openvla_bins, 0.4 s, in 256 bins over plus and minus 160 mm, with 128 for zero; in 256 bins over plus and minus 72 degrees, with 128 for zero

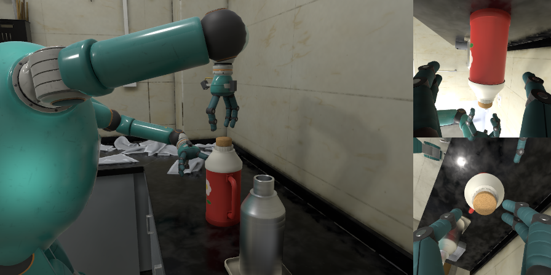R 47 -42 880, -1 98 22, 62 -17 76, 64, tips 0 -41 146, 12 40 147, -12 40 147. L -21 108 1030, 43 45 -78, 90 -11 43, 126, tips 0 75 145, 12 -74 147, -12 -74 147. Base. Camera 471, 0 -97 -22

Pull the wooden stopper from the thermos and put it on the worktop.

132 130 126 128 133 129 128 128 128 128 128 128 128 128 128 128 137 141 124 121 123 124 255 128 128 128 128 128 128 128 128 128 128 128 128
